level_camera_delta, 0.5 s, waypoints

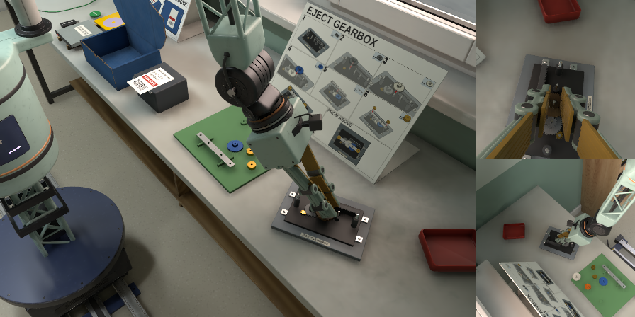R 190 697 532, 53 82 -23, -39 0 -92, 18. Camera 757, 0 72 69, 100 0 0

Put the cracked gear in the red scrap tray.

R500491500500500500490
